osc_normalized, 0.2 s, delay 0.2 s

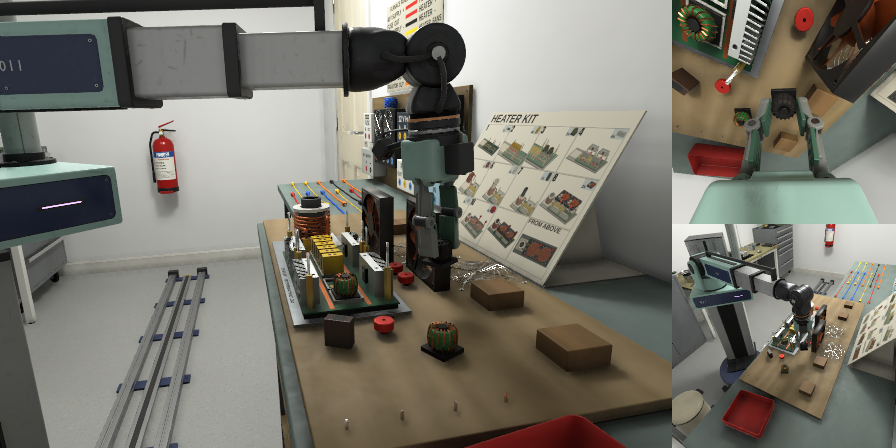R 598 398 109, 5 4 -100, 24 97 5, 32. Base. Camera 829 -141 276, -58 78 -24, 81 59 -3

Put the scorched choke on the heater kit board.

[0.003, -0.009, -0.095, -0.011, 0.012, 0.015, 0.59, 0.000, 0.000, 0.000]
